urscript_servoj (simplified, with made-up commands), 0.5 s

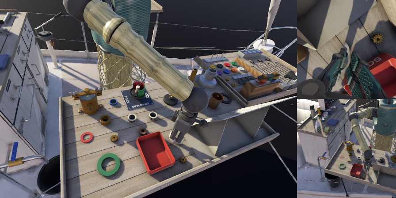R joints 112 19 45 72 -55 -65 6, 915 -128 54, -1 0 -100, 51 -86 0, 13. Torso joints 617. Base. Camera 1131 -471 629, -57 41 -71, 48 87 12
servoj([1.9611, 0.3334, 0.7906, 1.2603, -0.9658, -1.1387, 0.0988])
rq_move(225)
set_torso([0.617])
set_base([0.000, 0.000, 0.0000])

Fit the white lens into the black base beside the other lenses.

servoj([1.9993, 0.3402, 0.8084, 1.2591, -0.9525, -1.1851, 0.1151])
rq_move(236)
set_base([0.000, 0.000, 0.0003])
